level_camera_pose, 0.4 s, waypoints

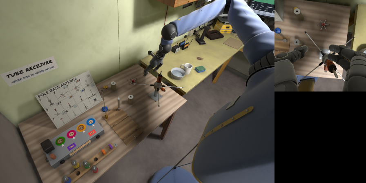R 144 739 883, -23 95 23, 71 0 71, 63, tips 0 -51 176, 15 34 162, -15 34 162. Base. Camera 1837, 5 74 67, 100 -6 0
R536685471477595523571500571063t500500500i500500500m500500500 B500500500

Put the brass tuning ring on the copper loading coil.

R536685471476594524571500571044t500517487i500498498m500498498
